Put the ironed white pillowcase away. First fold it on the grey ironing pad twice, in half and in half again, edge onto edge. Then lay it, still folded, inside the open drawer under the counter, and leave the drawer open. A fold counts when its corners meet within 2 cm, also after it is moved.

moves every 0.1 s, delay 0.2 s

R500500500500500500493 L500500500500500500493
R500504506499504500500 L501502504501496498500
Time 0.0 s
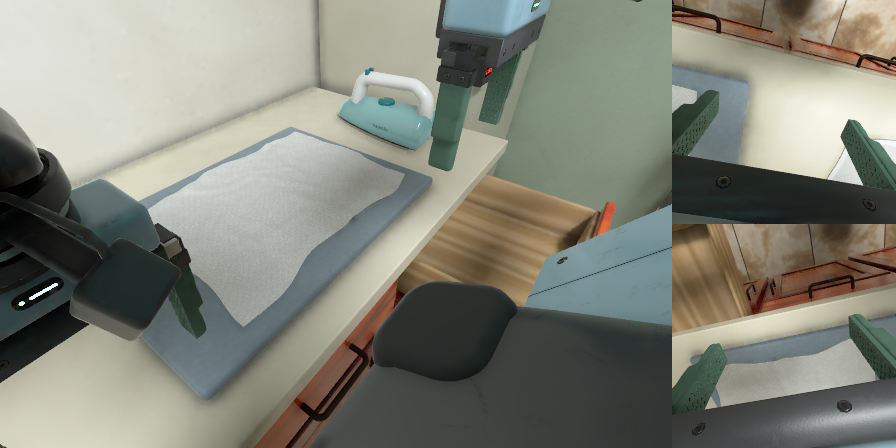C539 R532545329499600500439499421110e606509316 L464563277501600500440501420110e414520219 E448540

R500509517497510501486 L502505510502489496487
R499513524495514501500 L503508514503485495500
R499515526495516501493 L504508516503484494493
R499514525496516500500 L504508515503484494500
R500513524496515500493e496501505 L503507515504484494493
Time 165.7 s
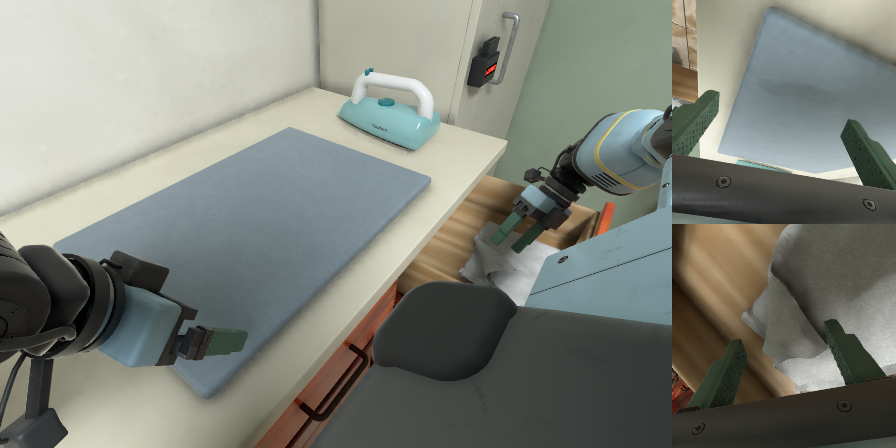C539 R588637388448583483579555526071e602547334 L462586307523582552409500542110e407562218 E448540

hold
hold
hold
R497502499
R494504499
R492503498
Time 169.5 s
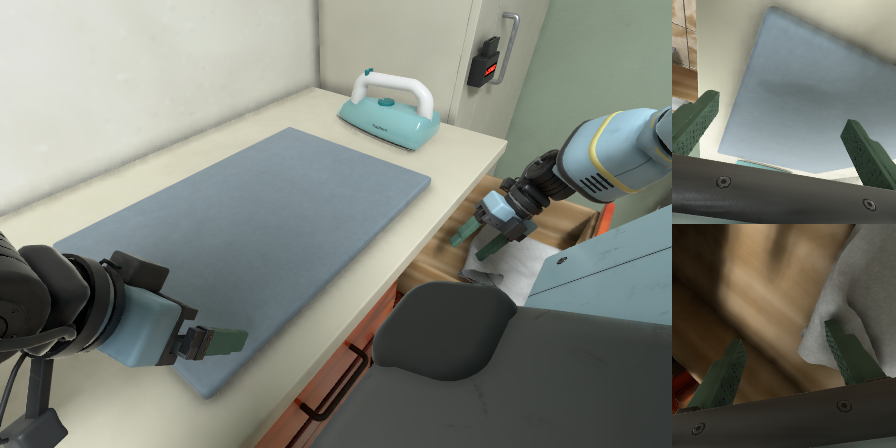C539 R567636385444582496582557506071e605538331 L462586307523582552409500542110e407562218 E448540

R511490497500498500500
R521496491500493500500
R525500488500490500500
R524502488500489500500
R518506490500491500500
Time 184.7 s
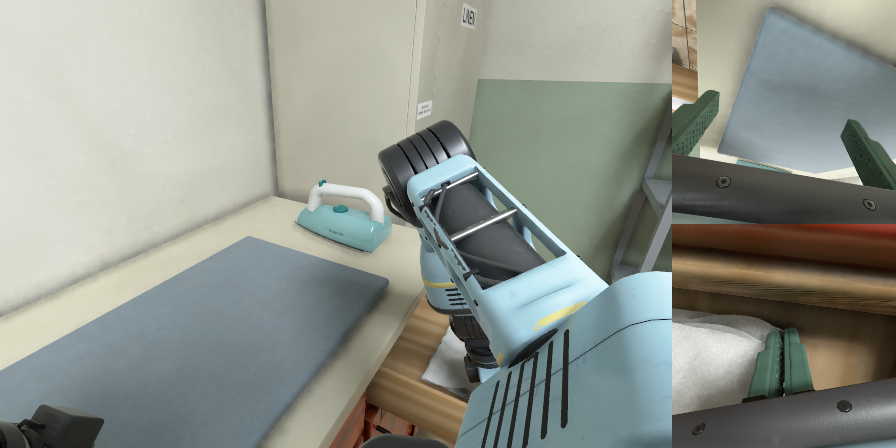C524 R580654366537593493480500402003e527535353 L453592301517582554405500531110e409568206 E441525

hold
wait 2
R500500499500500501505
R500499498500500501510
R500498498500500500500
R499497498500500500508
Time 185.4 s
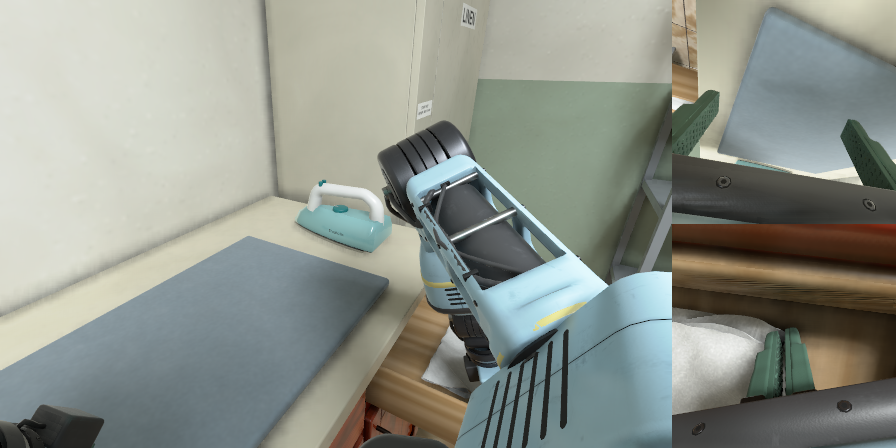C524 R580654366536593493480500402007e528535353 L453592301517582554405500531110e409568206 E441525

R499495499
R499493499500500500507
R499492500
R499492500500500500507
R499492500
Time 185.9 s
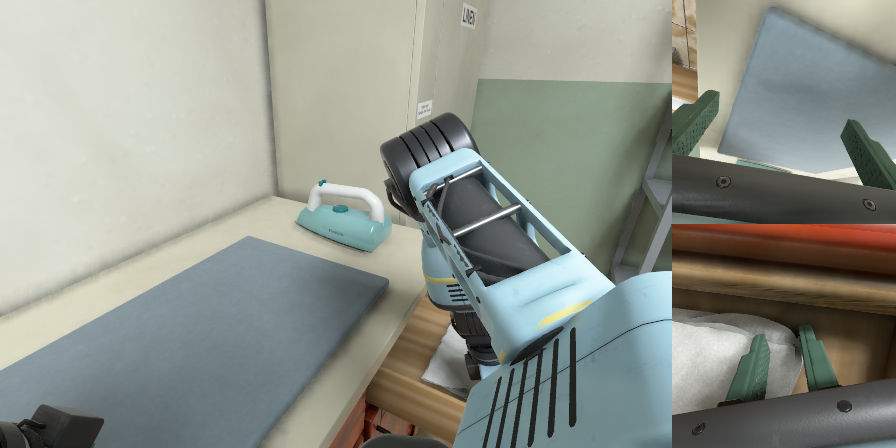C524 R580652365536593493479500402028e527532352 L453592301517582554405500531110e408568206 E441525

R499493500
R499495500
hold
R500500500
hold
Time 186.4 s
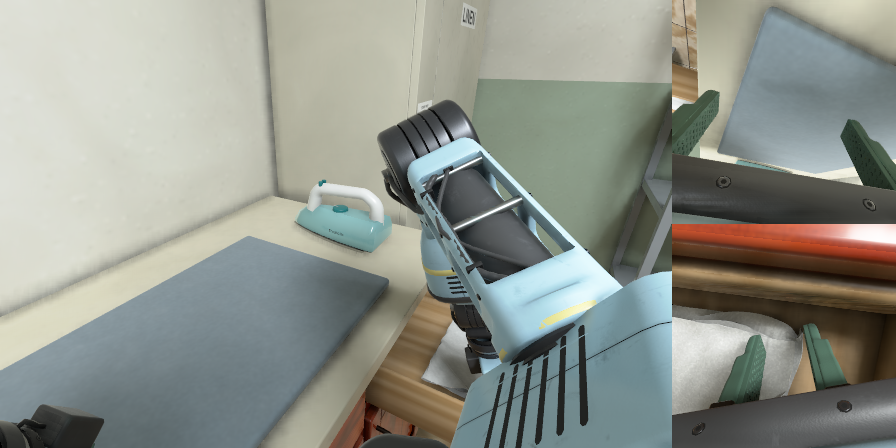C524 R579648365536593493480500402035e527529351 L453592301517582554405500531110e409568206 E441525

R500499501500499500500
R497492505500492501500
R494483509500486503500
R493479511500483504500
R494480511500482504503
R496485509500482504500
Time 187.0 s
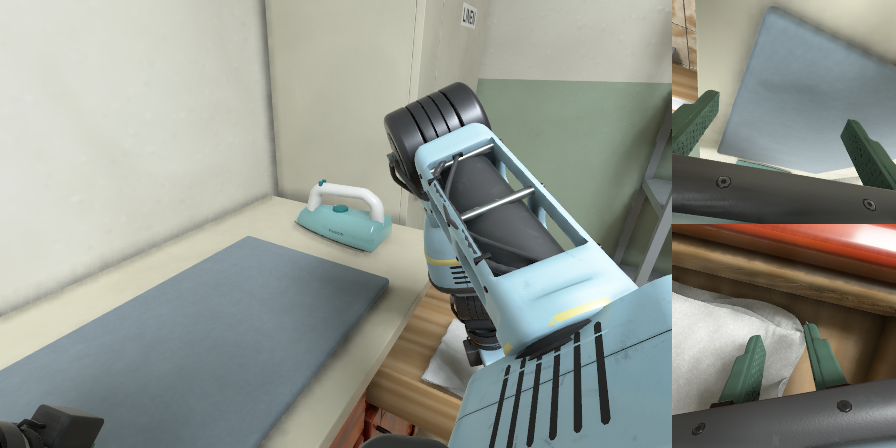C524 R578643368534594497493500400035e528524349 L453592301517582554405500531110e409568206 E441525

R498490506500482503500
R499495503501482501500
R499498502501482500505
R500499501500482500500
R500499501500482501503
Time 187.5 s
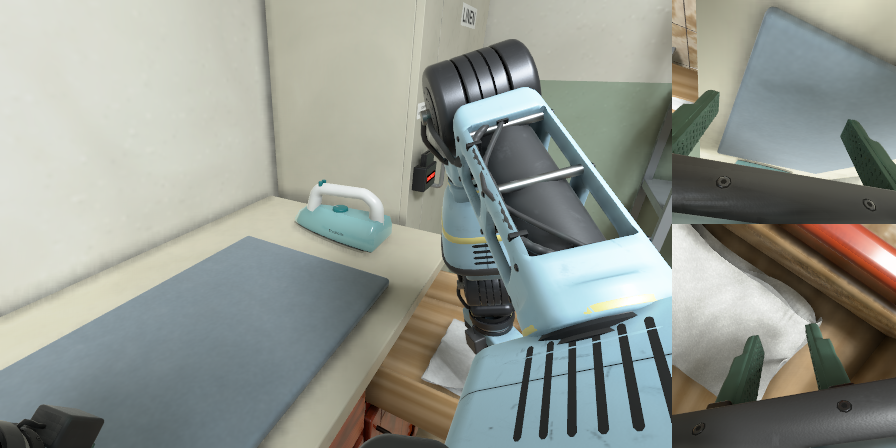C524 R575637371528596509527501404043e536514346 L453592301517582554405500531110e408568206 E441525

R500499501501482501500
R499499502501482500503
R499499501500482500500
R499499501500482500503
R500499501500482500500
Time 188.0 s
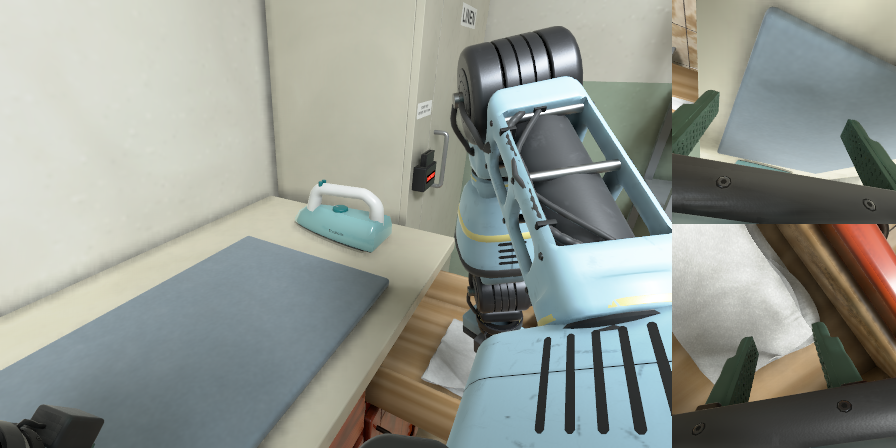C524 R575636372523596518558502419049e544511344 L453592301517582554405500531110e408568206 E441525

R500499501501482501503
R499499500501482501500
R499499500500482500503
R500499501500482500500
R499499501500482500503
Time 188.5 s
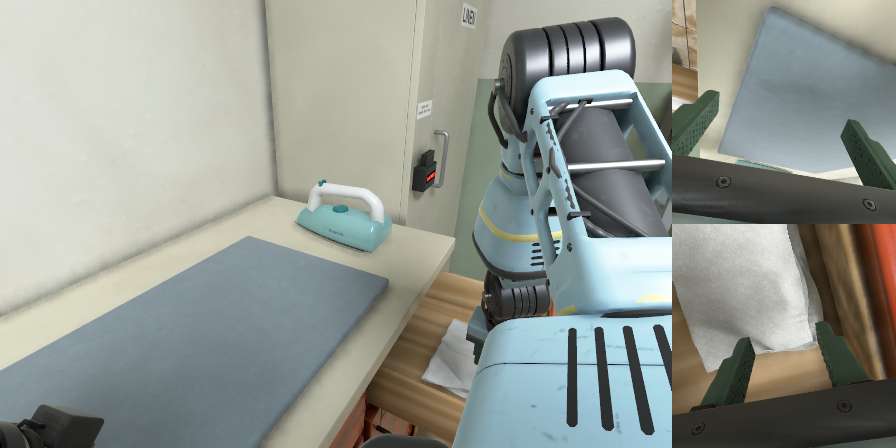C524 R574636372514596525582503443058e553509342 L453592301517582554405500531110e408568206 E441525

R499498500500482500500
R499498500500482501500
R500499500501482501500
R500499500501482500505
R499499500500482500500
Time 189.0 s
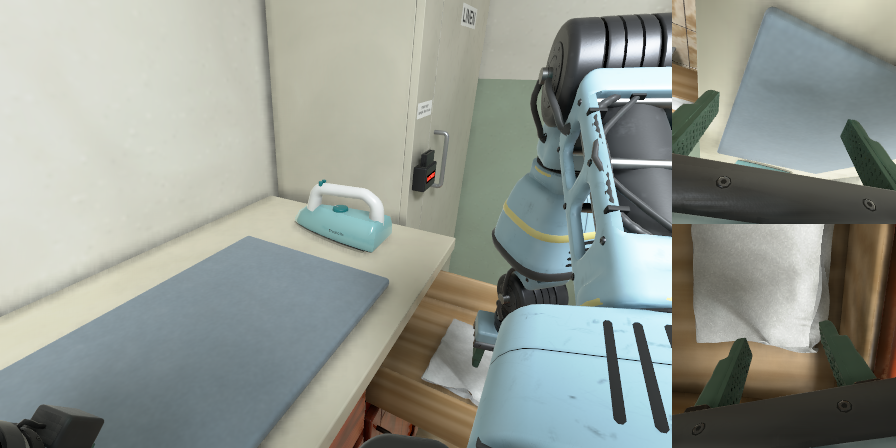C524 R574635373504596529596504474061e563507339 L453592301517582554405500531110e409568206 E441525

R499499500500482500503
R499499499500482501500
R500499500500484501500
R500499500500490500500
hold
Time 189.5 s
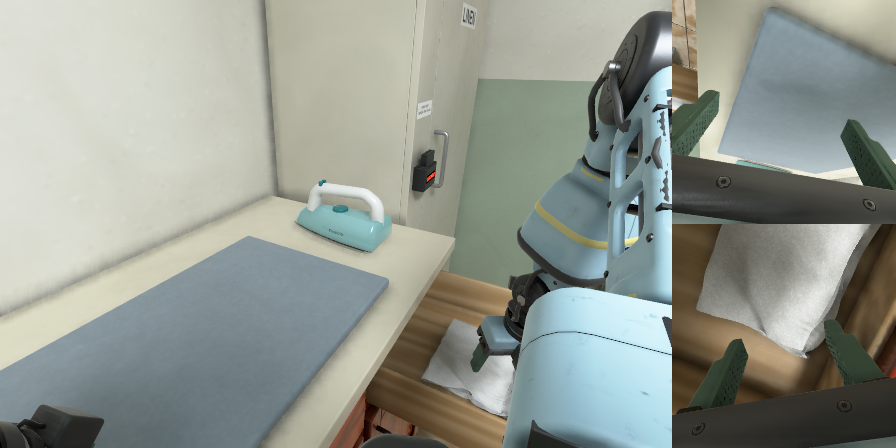C524 R573635372493595529600505508069e576508335 L453592301517582554405500531110e409568206 E441525

hold
hold
R495502501498507500504
R490504503496514501508
R487506504495517501500
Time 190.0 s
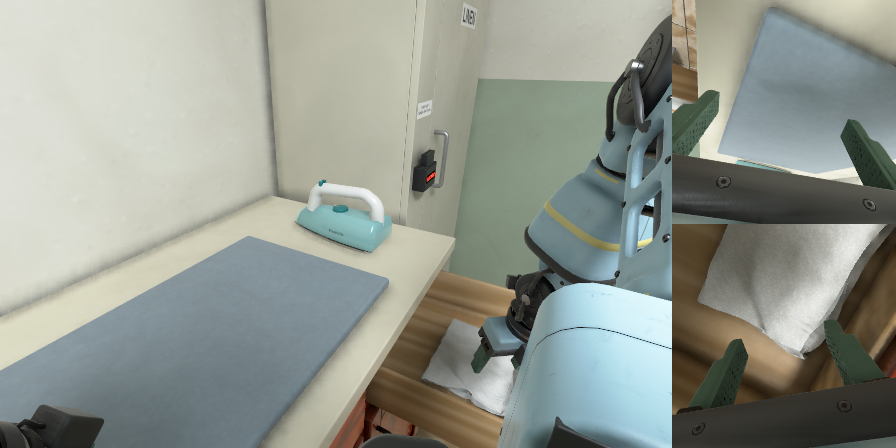C524 R573634373492596528599505512071e579508333 L453592301517582554405500531110e408568206 E441525

R487506503495517500503
R488505502494517500500
R487505503495516501504
R486505503495516501500
R487505502495517500504
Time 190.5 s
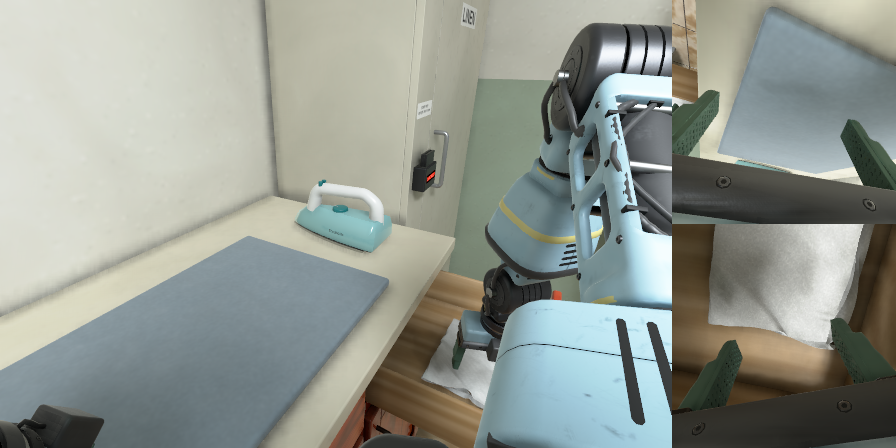C524 R567637374499598520598505481084e567509339 L453592301517582554405500531110e409568206 E441525

R487505502495517500500
R487505502494516501504
R487505503494516501500
R487506503495516501503
R487506502495516500500
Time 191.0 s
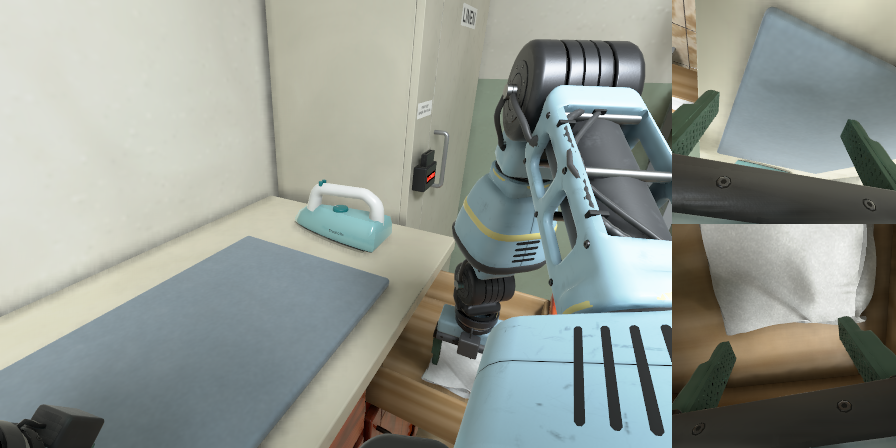C524 R560640375503600510587502451092e557512344 L453592301517582554405500531110e409568206 E441525

R488505502495517500504
R489506502495517501500
R490508502495515501500
R491513502496510500500
R493519502
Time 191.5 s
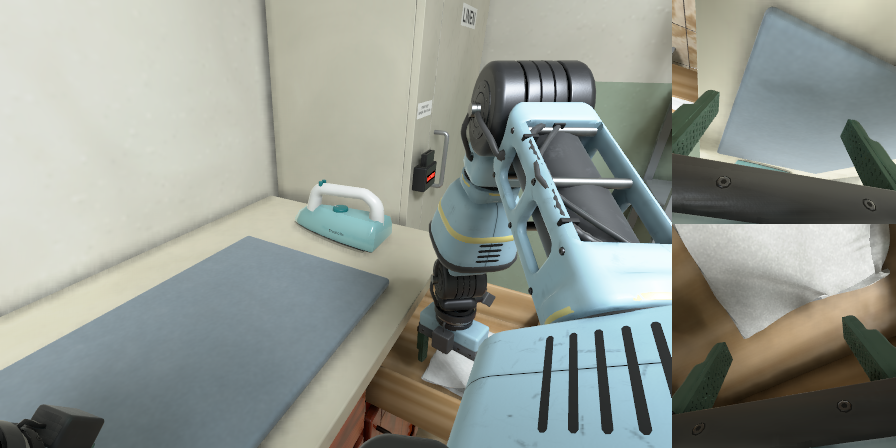C524 R553643376503600499568497427099e550516347 L453592301517582554405500531110e409568206 E441525

R495522501500501500500
R498521501
R501514499
R504506498
R505501497
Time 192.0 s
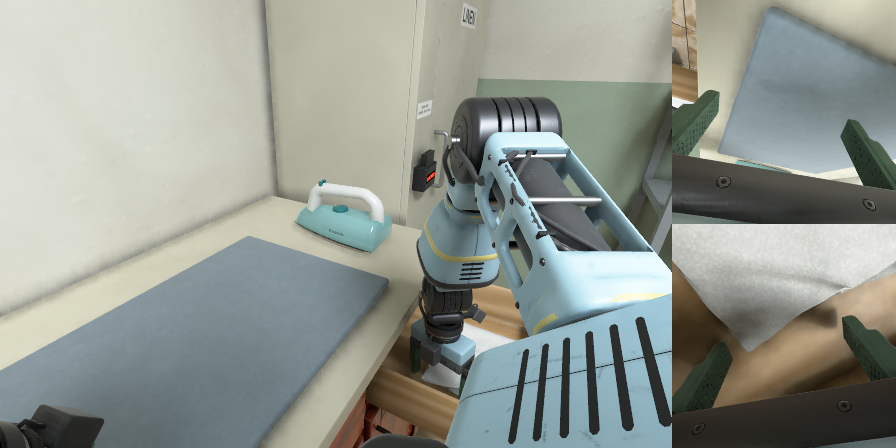C524 R551653377504600496563495423099e546525351 L453592301517582554405500531110e409568206 E441525

R506500497
R506500497
R506500497
R506500497
R505498497
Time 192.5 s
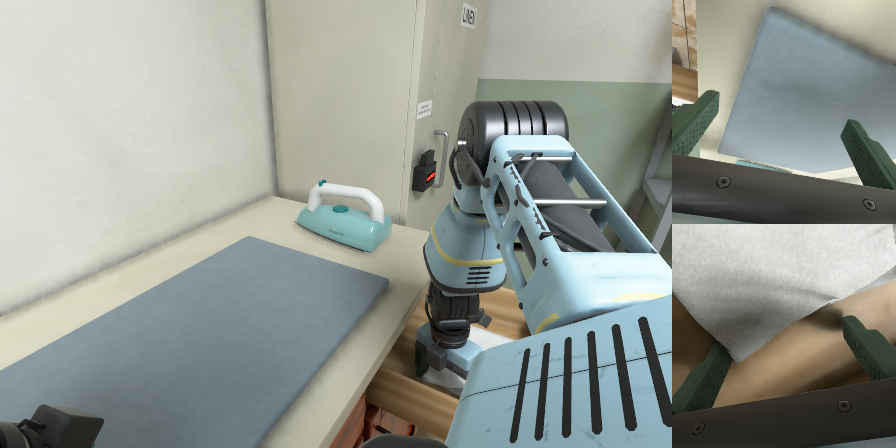C524 R553654375503600496563495423099e549526352 L453592301517582554405500531110e409568206 E441525

R502491499
R498483502
R495479503
R497479502
R500478500
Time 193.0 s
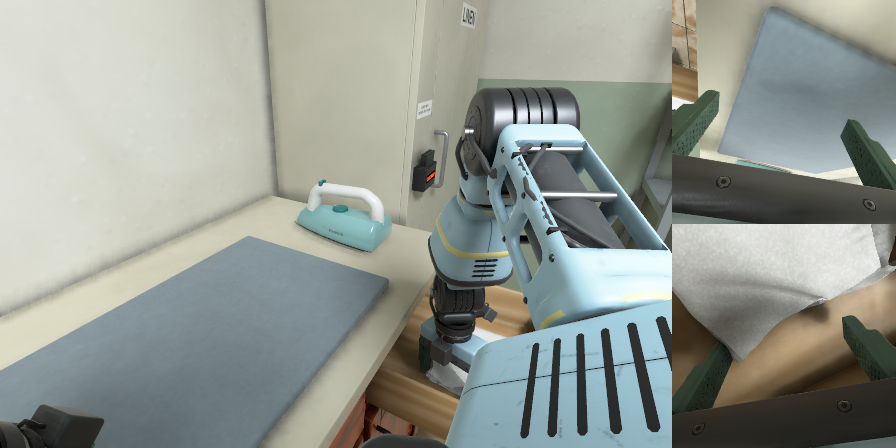C524 R554649375503600496563495423099e550523350 L453592301517582554405500531110e409568206 E441525

R505476498
R509475496
R511477495
R507486496
R503495499
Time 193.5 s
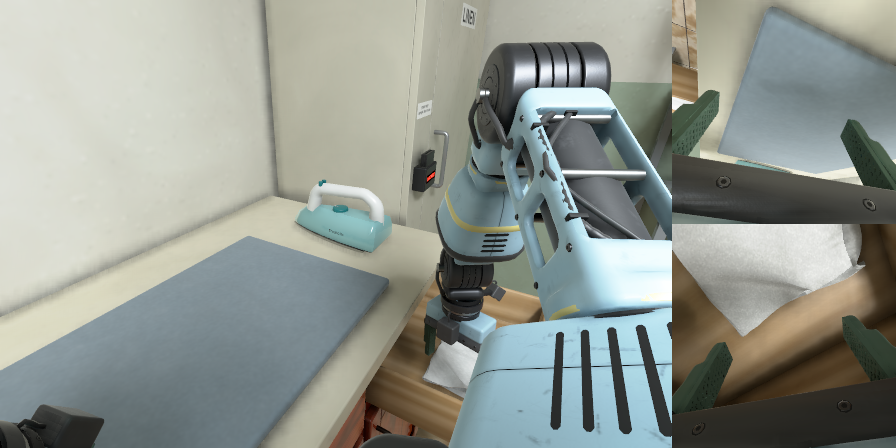C524 R556637375503600497563495423099e550513345 L453592301517582554405500531110e409568206 E441525

hold
hold
R499502503502493499491
R498503505504486498482
R497503506505483498500
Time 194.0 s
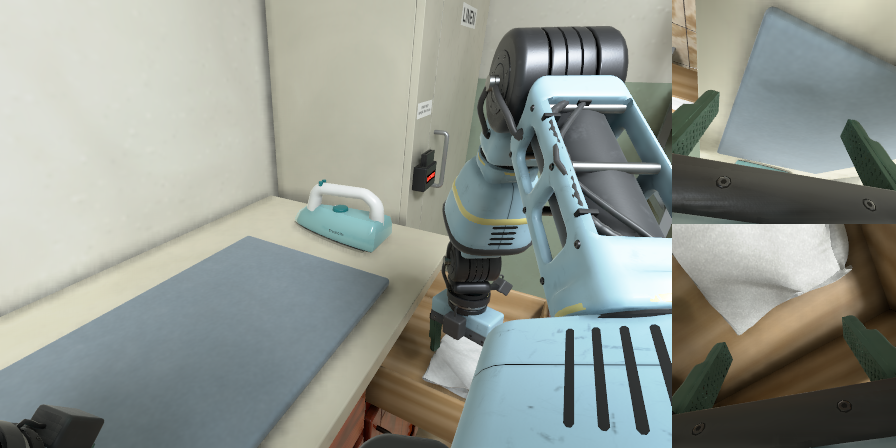C524 R558634374504600497564495424099e551509343 L453592301517582554405500531110e409568206 E441525

R497503507505483498491
R498503507505484498500
R498503507505484498491
R497503507506483498500
R497503507506483498491
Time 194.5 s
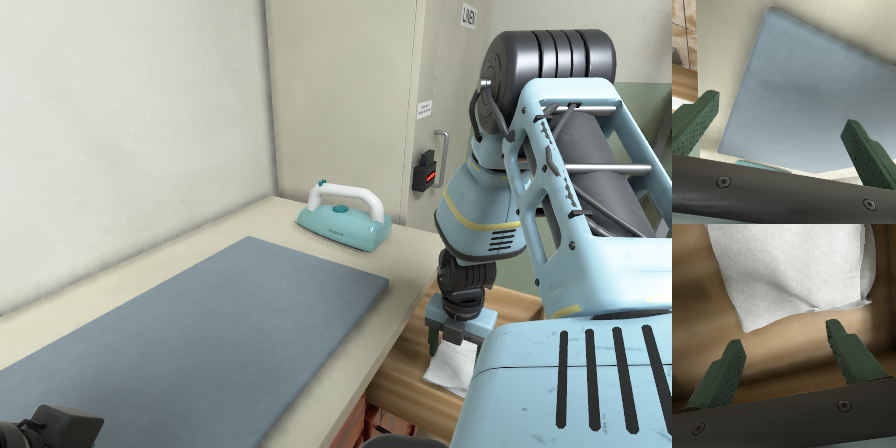C524 R556636377507599507584498446066e549510343 L453592301517582554405500531110e409568206 E441525

R497503506505483498500
R497503506505483497491
R497504506505483497500
R497503507505484498491
R497503506505484498500
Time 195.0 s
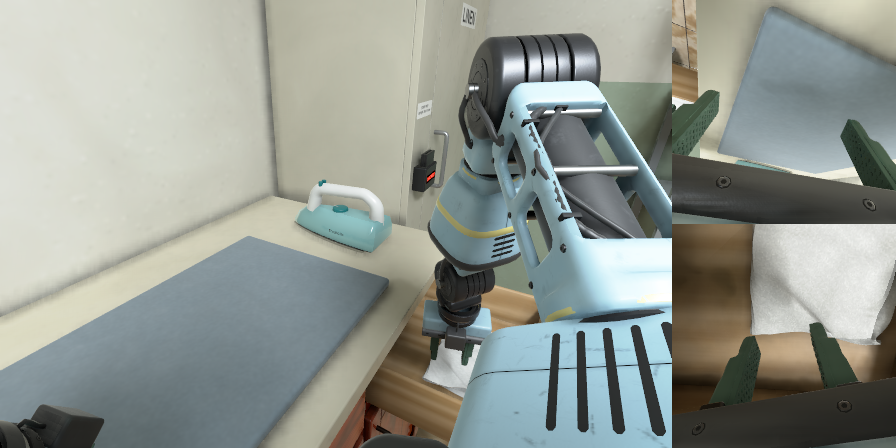C524 R555638381507598520597498476045e547511344 L453592301517582554405500531110e408568206 E441525

R497504506505483498491
R497504505505483498500
R497505504505484498500
R495509503504489499500
R493513503502495499500
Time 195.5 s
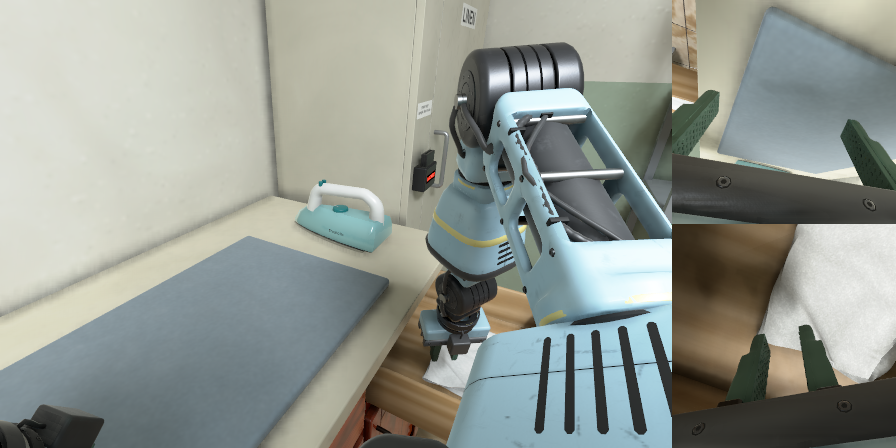C524 R553640384502595530600495506027e545513345 L453592301517582554405500531110e409568206 E441525

R492516502e484516507
R492517500500500500500e486516507
R495511499e492510504
Re498502501
hold
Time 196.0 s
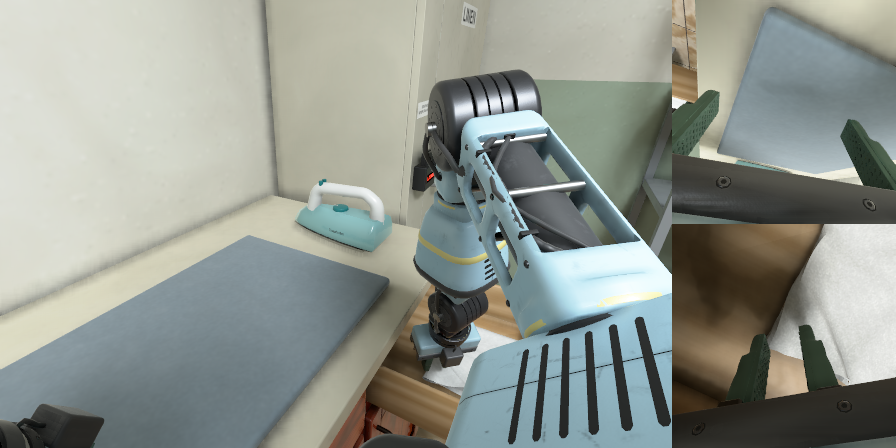C524 R550647385501594533599494513027e539520349 L453591301517582554405500531110e409568206 E441525

hold
R500505501
R500510502
R500512502
R499510501
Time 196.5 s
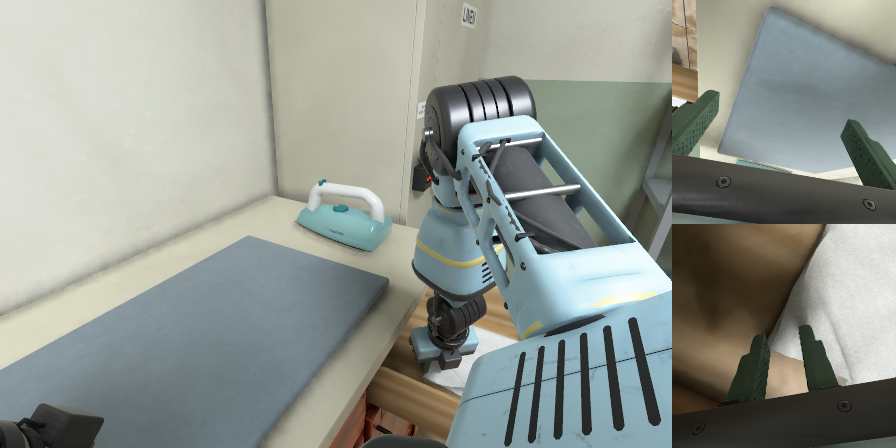C524 R550648385501594533599494513027e538521349 L453591301517582554405500531110e409568206 E441525

R500508501
R500506500
R500505500500500500497
R500505500
hold
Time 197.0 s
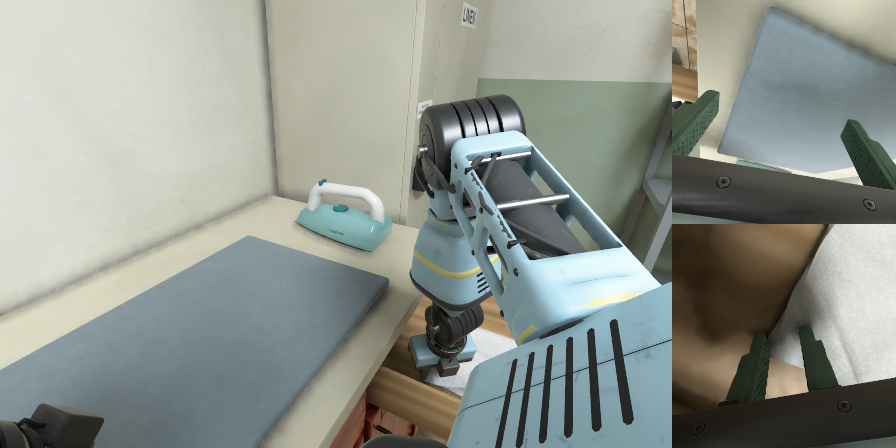C524 R549653385501594533599494513027e537526351 L453591301517582554405500531110e409568206 E441525

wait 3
R500502500
hold
hold
R501502500500500500496
R502502500500500500490
R503502500500500500490
R503501501499500500497
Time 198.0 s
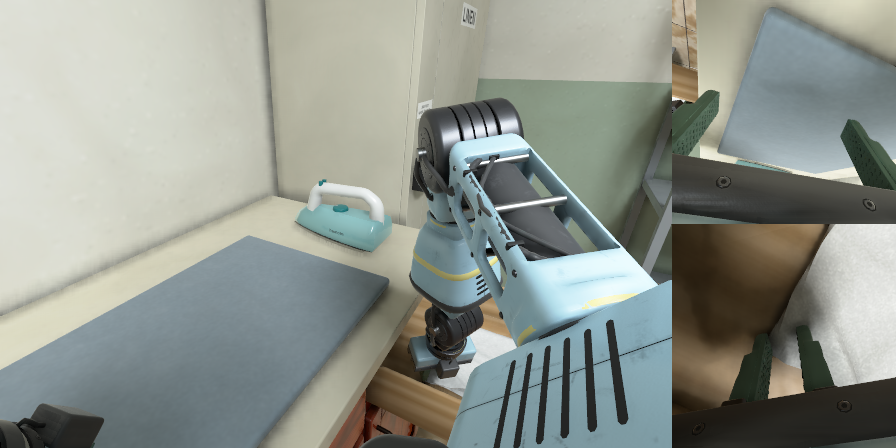C524 R550654385501594533599494513016e537527352 L453591301517582554405500531110e409568206 E441525

R504501501
R504502500500500500496
R504501500
R504502500500500500497
R503502500
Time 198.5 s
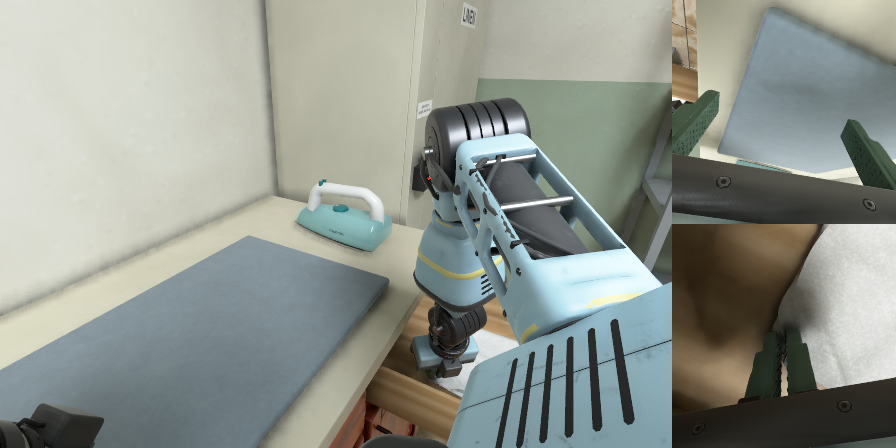C524 R551654386501594533599495514007e539527352 L453591301517582554405500531110e409568206 E441525

R503502500500500499505
R503502500
R502502500499500500495
hold
hold
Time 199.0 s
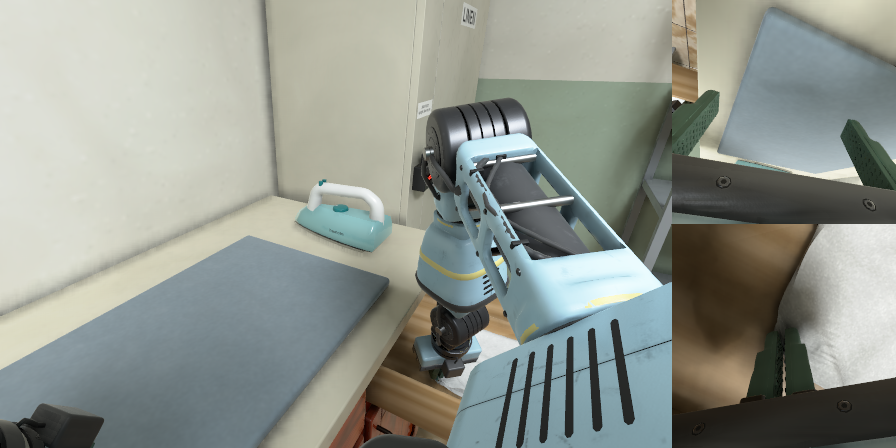C524 R552654386501594533599494514004e540527352 L453591301517582554405500531110e409568206 E441525

hold
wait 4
R501501500500500500510
R501499500500500500518
R500498500
R500496500500500500503
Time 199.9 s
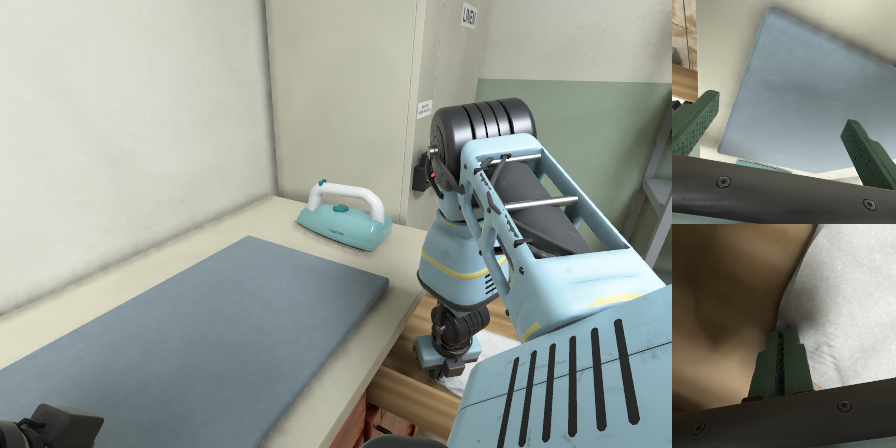C524 R552654386501594533599495514010e541527352 L453591301517582554405500531110e409568206 E441525

R501491500
R501485500500500500503
R502482500
R504481498500500500512
R508480494500500501500
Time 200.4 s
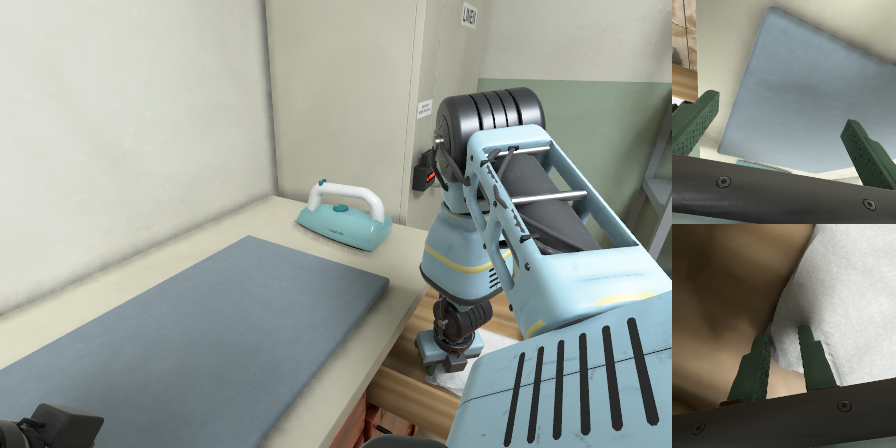C524 R552650386500594533599495514026e542523350 L453591301517582554405500531110e409568206 E441525

R513479490500500502512
R517479487500500503500
R517481487499500504500
R510489492
R503497497
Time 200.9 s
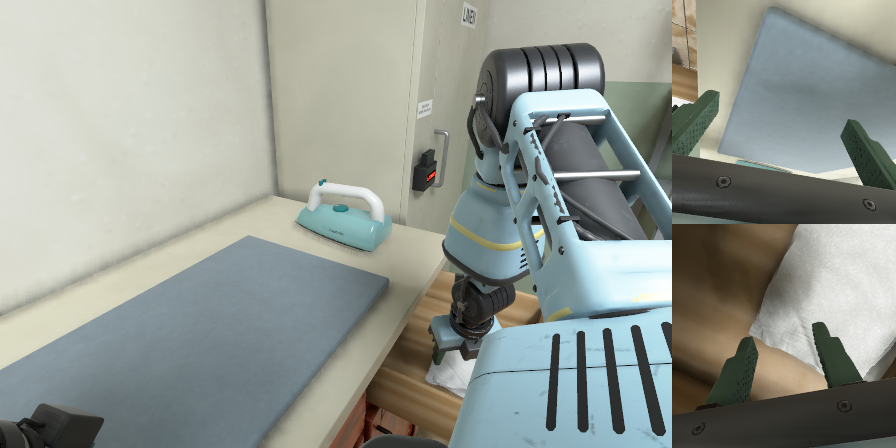C524 R558639382498594533599497514050e552512344 L453591301517582554405500531110e409568206 E441525

hold
hold
R506505511500500500495
R512511522500500500491
R514514526
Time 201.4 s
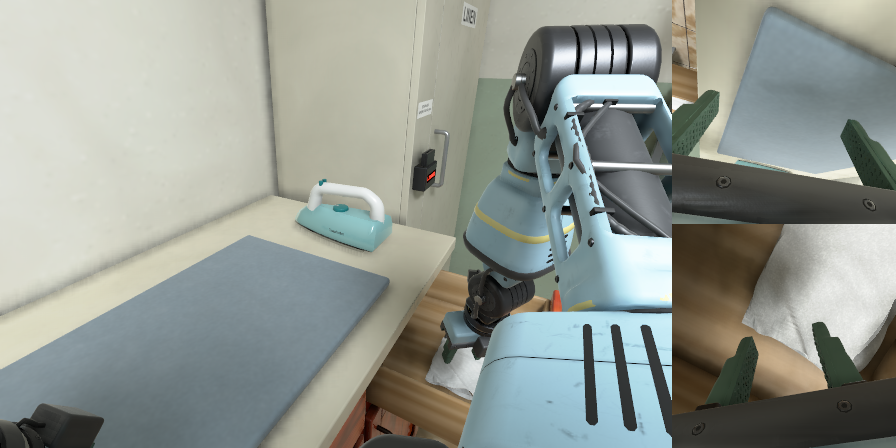C524 R560636380496595532599500514050e558509342 L453591301517582554405500531110e409568206 E441525

R513513526500501500495
R512513525
R512515523
R509517516
R504517508
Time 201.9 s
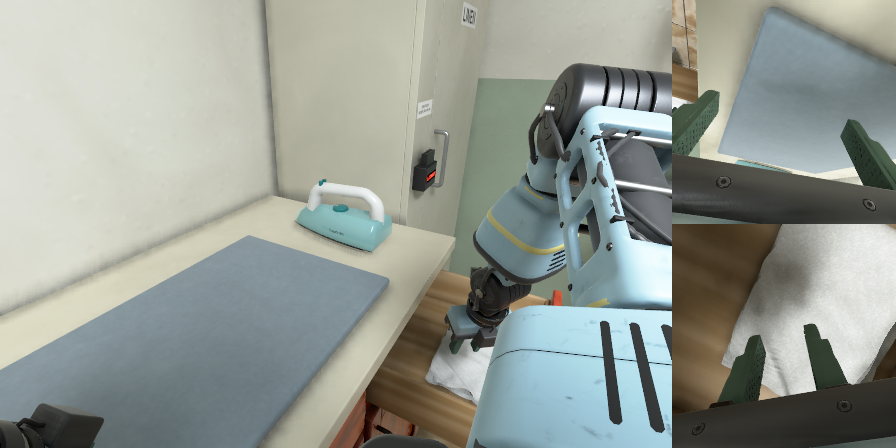C524 R566643393496595532599500513036e569519345 L453591301517582554405500531110e409568206 E441525

R501516503
R500514501
R500512500
R499508500
R496505502
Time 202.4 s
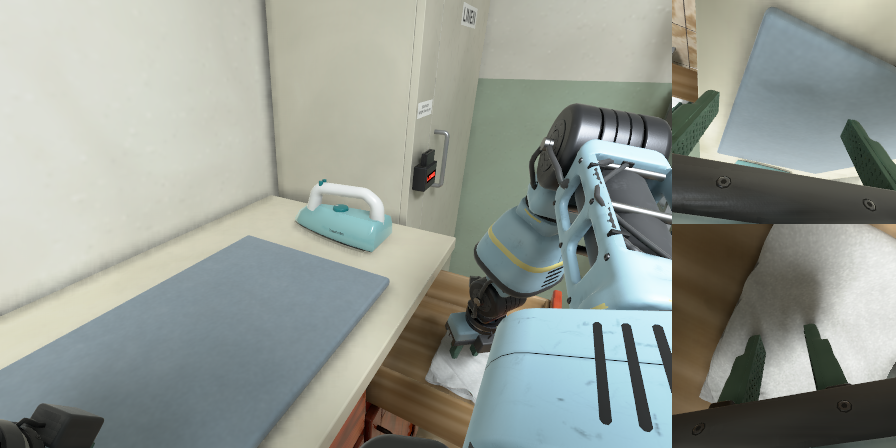C524 R569651397496595532599500513036e572529348 L453591301517582554405500531110e409568206 E441525

R493502504
R491500506
R491500506
R491500506
R491500506
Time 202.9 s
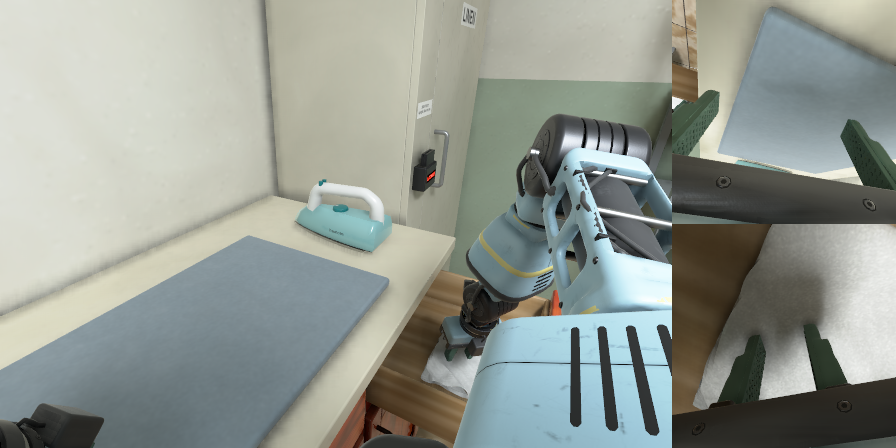C524 R566654399496595532599500513036e569531350 L453591301517582554405500531110e409568206 E441525

R491500506
R492498505
R495489504
R499479501
R502474498
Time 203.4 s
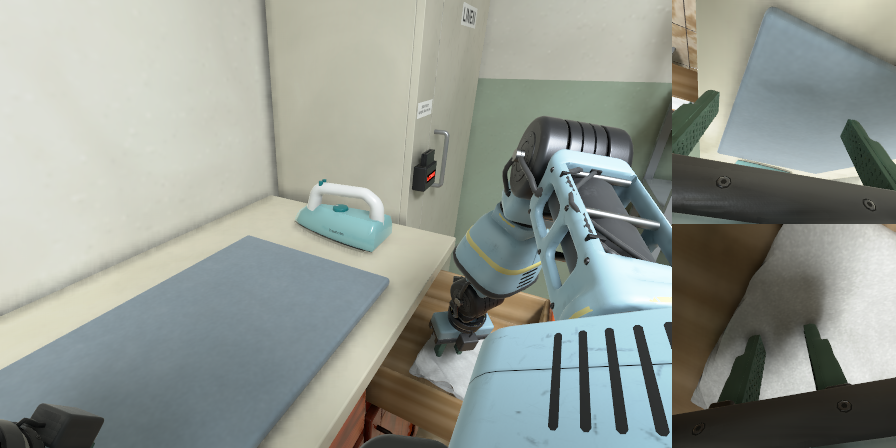C524 R561653402496595532599500513036e566532351 L453591301517582554405500531110e409568206 E441525

R503475495500501500500
R503482493500506500500
R503490491500513500500
R504496489499517500500
R504498487499517501500
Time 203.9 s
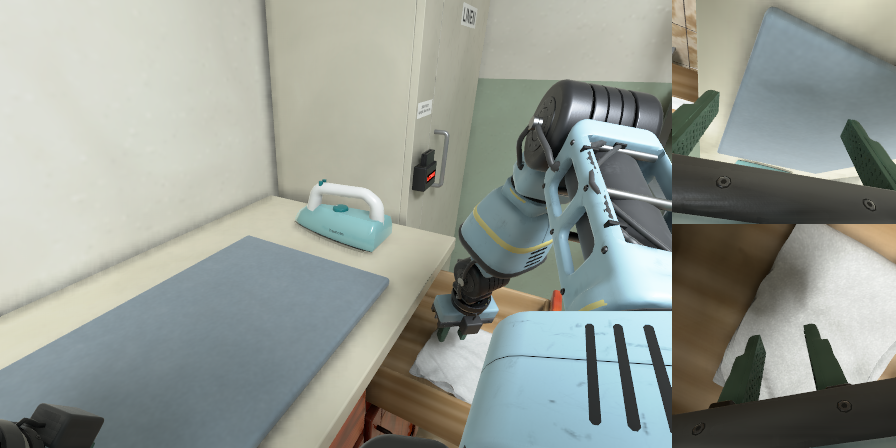C524 R562642400497595532600500510036e566521347 L453591301517582554405500531110e408568206 E441525

R504499486500517501500
R505500485499518500500
R504499486499518500500
R503499486499517501500
R504499485500517501500
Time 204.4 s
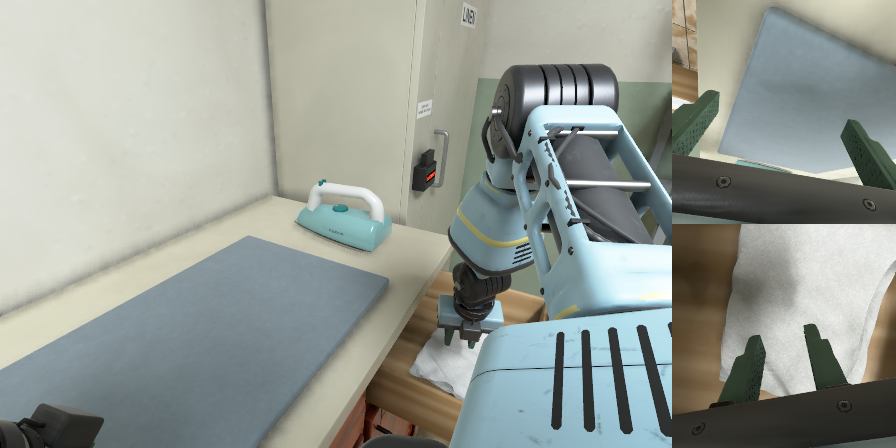C524 R565641393507595531597501477036e554517347 L453591301517582554405500531110e408568206 E441525

R505499485499518500500
R504499486499518500500
R504499485499517500500
R504499485499517500500
R504499485499518501500
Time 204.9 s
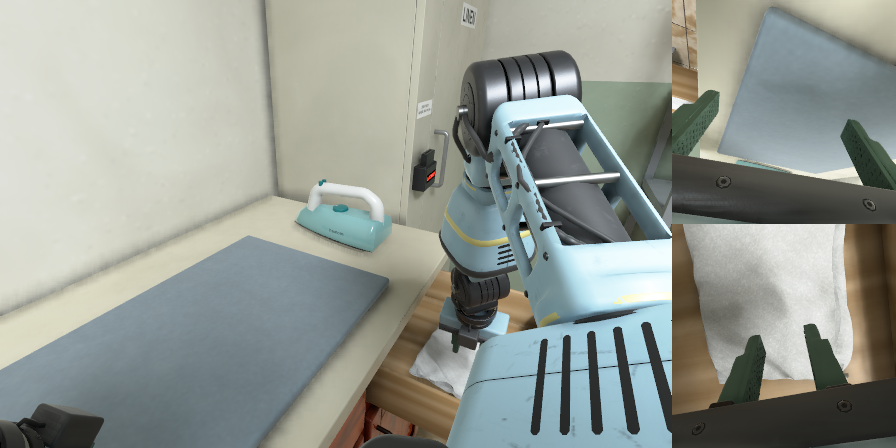C524 R567640386515595526585501447036e546515347 L453591301517582554405500531110e409568206 E441525

R504499485500518501500
R504499484499517500500
R504500485499517500500
R503502486499517501500
R503505487500513501500
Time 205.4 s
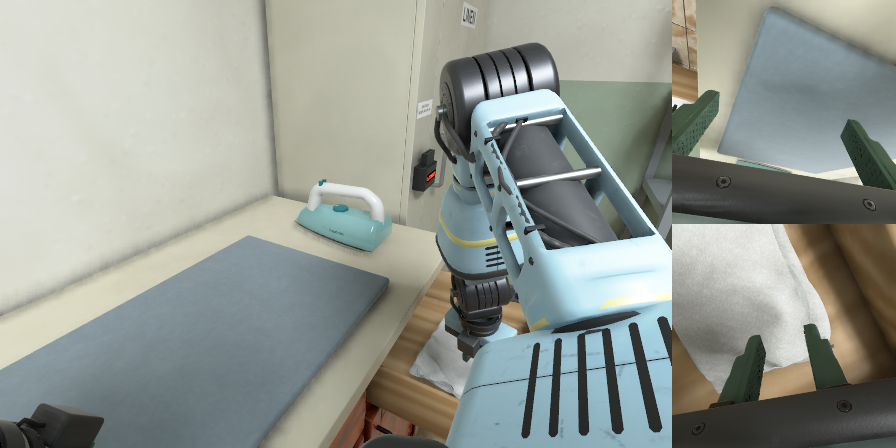C524 R569639377522596518563500422036e540514346 L453591301517582554405500531110e409568206 E441525

R503509488500509500500
R502514490
R502516492
R501511495
hold
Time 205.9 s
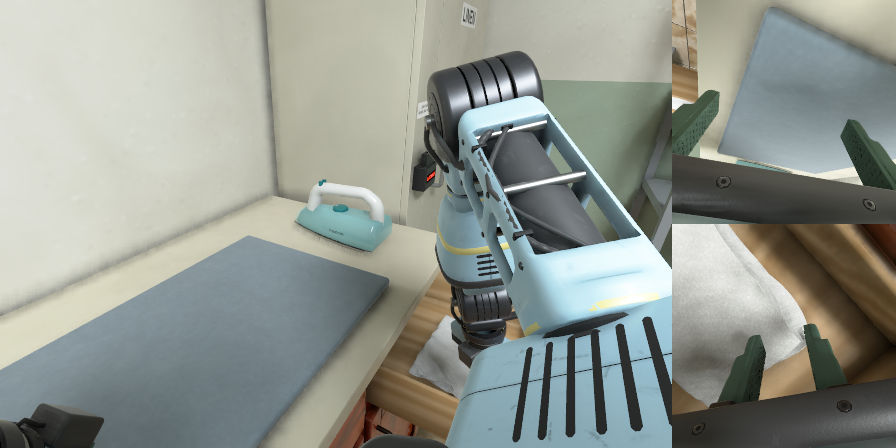C524 R571643371525596513545500411036e538517347 L453591301517582554405500531110e409568206 E441525

hold
hold
R499505497499502502500
R498511494499504505500
R498513493499504505500
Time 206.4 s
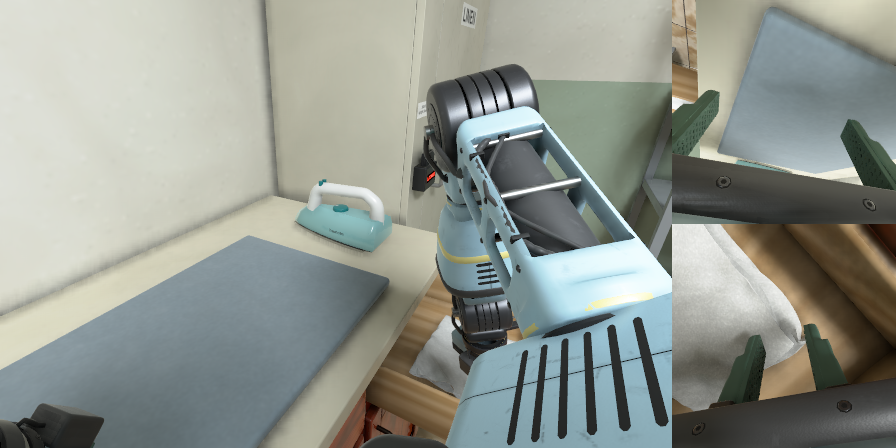C524 R571646369525596513545500411036e538519348 L453591301517582554405500531110e409568206 E441525

R499511495499502503500
R499509498500501501500
R500508499
R500507500
R500507500
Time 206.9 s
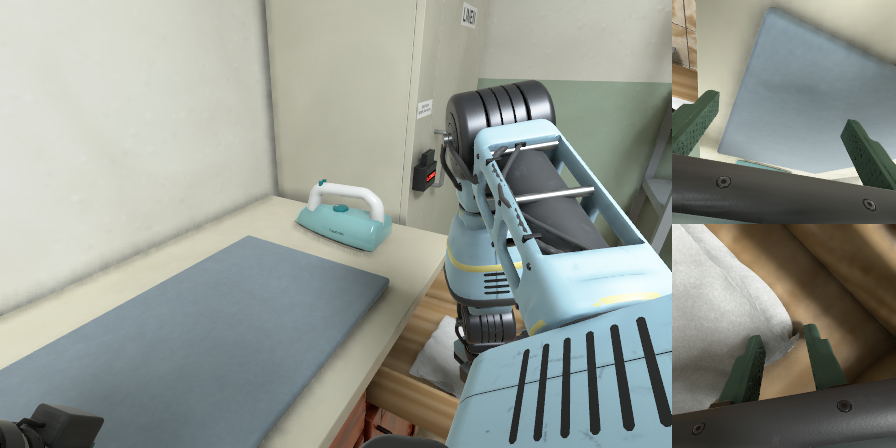C524 R570652367520597510540502409036e544523350 L453591301517582554405500531110e409568206 E441525

hold
R500502500
hold
hold
R500501501501500501496
R500501502502500501493
